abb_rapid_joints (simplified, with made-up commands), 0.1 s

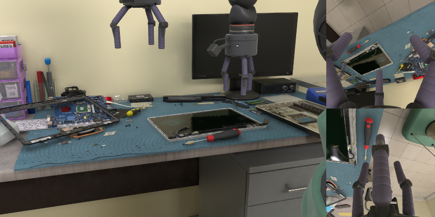R joints -18 52 10 67 -22 60 72, 623 8 161, -1 0 -100, -66 -75 1, 61. L joints 4 23 7 85 -22 65 6, 561 283 289, 0 0 -100, 0 100 0, 102. Torso joints 204. Camera -185 429 364, 93 -24 -28, -25 -97 -2
T_ROB_R: MoveAbsJ [-18.2,52.1,9.9,67.1,-22.2,59.8,72.1], v10, fine, tool0;
T_ROB_R: g_MoveTo 61.2;
T_ROB_L: MoveAbsJ [3.7,22.8,7.4,85.4,-22.3,64.7,5.9], v10, fine, tool0;
T_ROB_L: g_MoveTo 102.0;
Set_torso [204.2];

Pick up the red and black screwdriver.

T_ROB_R: MoveAbsJ [-19.1,63.9,9.3,55.8,-21.9,59.8,100.8], v500, fine, tool0;
T_ROB_L: MoveAbsJ [3.7,22.9,7.4,85.3,-22.2,64.7,5.9], v10, fine, tool0;
